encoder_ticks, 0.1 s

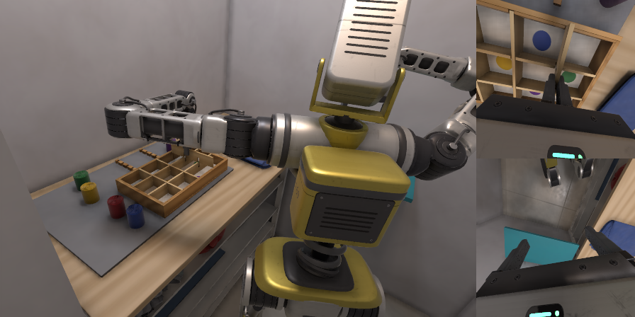R joints 127 45 -92 121 -55 97 -103, 308 -147 302, 0 0 -100, 0 100 0, 110. L joints 74 86 -79 106 -90 85 83, 362 437 88, -2 -3 -100, 90 -43 0, 5. Torso joints 375. Base. Camera -481 191 582, 86 5 -51, 10 -99 7
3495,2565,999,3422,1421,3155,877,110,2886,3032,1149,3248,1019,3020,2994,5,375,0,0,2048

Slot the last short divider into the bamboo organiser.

3495,2565,999,3422,1421,3155,877,110,2882,3039,1147,3256,1012,3010,2994,0,375,0,0,2048
